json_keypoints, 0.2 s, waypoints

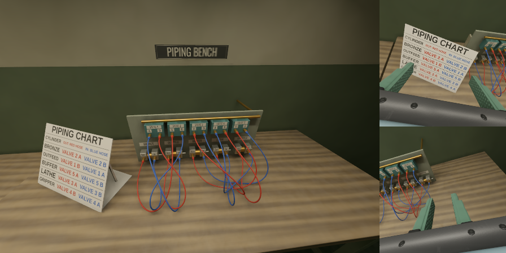R 359 -522 1245, 84 9 -53, 9 -100 -2, 34. L 360 515 1251, 83 -9 -55, -11 -99 0, 110. Base. Camera 168 0 1407, 87 0 -49, 0 -100 0
{"right": {"points": [257.3, -532.0, 1308.9, 356.2, -495.0, 1245.8, 360.9, -548.4, 1244.7]}, "left": {"points": [260.0, 525.9, 1317.1, 352.8, 450.8, 1251.0, 366.8, 580.0, 1251.6]}, "base": [0.0, 0.0, 0.000]}

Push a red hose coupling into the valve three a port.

{"right": {"points": [255.0, -536.2, 1309.4, 354.1, -499.0, 1246.7, 358.9, -552.4, 1245.7]}, "left": {"points": [260.1, 526.1, 1317.1, 353.0, 451.0, 1251.1, 366.9, 580.2, 1251.7]}, "base": [0.2, 0.1, 0.000]}
